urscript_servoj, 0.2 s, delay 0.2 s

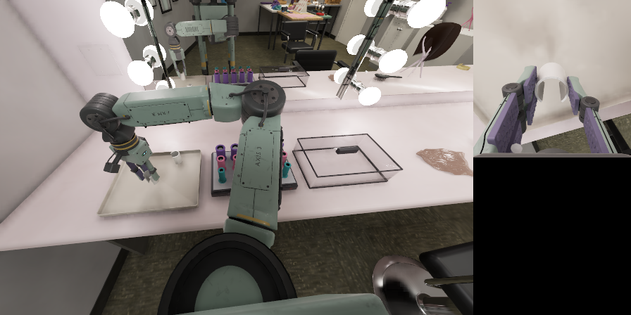R joints 22 107 -85 114 -73 88 -66, 580 263 82, 0 0 -100, -38 -92 0, 36. Torso joints 566. Base. Head -6 49. Camera 234 -8 533, 66 -7 -75, -10 -100 0
servoj([0.3912, 1.8598, -1.4805, 1.9869, -1.2717, 1.5312, -1.1434])
rq_move(179)
set_torso([0.566])
set_base([0.000, 0.000, 0.0000])
set_head([-0.0993, 0.8514])

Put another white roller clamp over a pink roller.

servoj([0.5332, 1.9136, -1.3082, 1.9857, -1.1539, 1.6601, -1.3184])
rq_move(187)
set_base([0.000, 0.000, 0.0001])
